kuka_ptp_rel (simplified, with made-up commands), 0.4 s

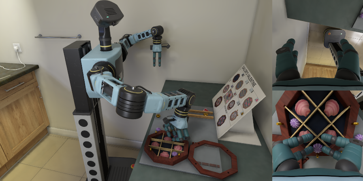R joints 97 57 -113 108 -88 87 105, 405 -278 43, -20 -14 -97, -57 82 0, 16, tips 19 -17 107, 19 15 107, -19 18 108, -19 -18 108. L joints 115 95 -92 130 -76 109 -52, 322 360 221, 0 0 -100, 0 -100 0, 112, tips 19 66 131, 19 -66 131, -19 -66 131, -19 66 131. Torso joints 688. Base. Camera 330 -999 662, -11 89 -44, 99 11 -4

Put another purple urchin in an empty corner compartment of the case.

R: PTP_REL {A1 -1.02, A2 -0.47, A3 -0.28, A4 -0.58, A5 -0.67, A6 -0.99, A7 0.05}
R: GRIP(16.0)
L: PTP_REL {A1 0.01, A2 0.05, A3 0.01, A4 0.04, A5 0.01, A6 0.01, A7 0.00}
L: GRIP(111.5)
